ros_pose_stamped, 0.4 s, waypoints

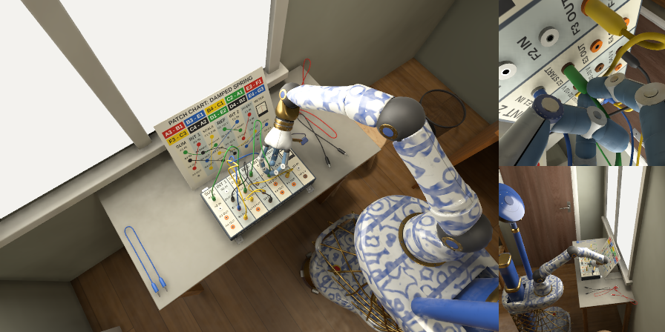R 503 245 80, -43 57 -70, -43 55 71, 20, tips 0 28 102, 7 10 142, -8 11 143. Base. Camera 263 510 995, 30 -22 -93, -58 -82 1
pose: {position: {x: 0.5028, y: 0.2449, z: 0.0803}, orientation: {x: 0.299, y: -0.873, z: -0.367, w: 0.121}}
gripper: {position: 0.0197}
thumb: {thumb_x: 0.0000, thumb_y: 0.0281, thumb_z: 0.1021}
index: {index_x: 0.0067, index_y: 0.0101, index_z: 0.1424}
middle: {middle_x: -0.0082, middle_y: 0.0105, middle_z: 0.1430}
base: {forward: 0.0000, left: 0.0000, turn_left: 0.000}

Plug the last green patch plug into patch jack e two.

pose: {position: {x: 0.5026, y: 0.2455, z: 0.0704}, orientation: {x: 0.298, y: -0.874, z: -0.362, w: 0.123}}
gripper: {position: 0.0352}
thumb: {thumb_x: 0.0000, thumb_y: 0.0285, thumb_z: 0.1018}
index: {index_x: 0.0184, index_y: 0.0118, index_z: 0.1439}
middle: {middle_x: -0.0184, middle_y: 0.0126, middle_z: 0.1445}
base: {forward: -0.0001, left: 0.0002, turn_left: 0.000}
